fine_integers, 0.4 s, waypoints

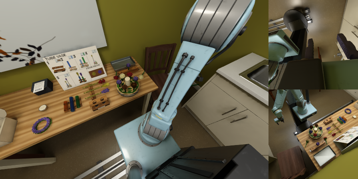R 219 -360 235, -4 -3 -100, -4 -100 3, 58. Base. Camera 5 151 696, 52 -27 -81, -47 -88 0
21910,-35964,23545,31101,-568,-590,5849,0,0,0

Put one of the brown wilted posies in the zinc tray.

27870,-21482,25902,27688,-3920,-3816,2549,0,0,0
